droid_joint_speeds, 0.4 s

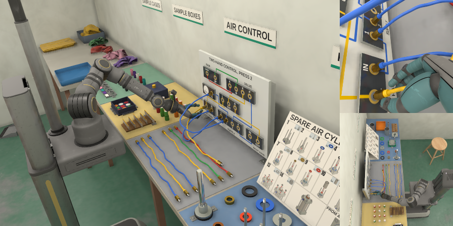R joints -60 73 -52 105 51 -15 146, 614 22 85, 99 7 -8, 0 -77 -64, 20, tips 13 23 105, 18 55 106, 3 55 106. Torso joints 580. Base. Camera -82 -1285 881, 33 81 -48, 89 -44 -12

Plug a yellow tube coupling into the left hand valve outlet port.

[0.00, 0.00, 0.00, 0.00, 0.00, 0.00, 0.00, 0.96, 0.000, 0.013, 0.000, 0.000, -0.016, 0.000, 0.000, -0.016, 0.000, 0.000, 0.000, 0.000, 0.000]
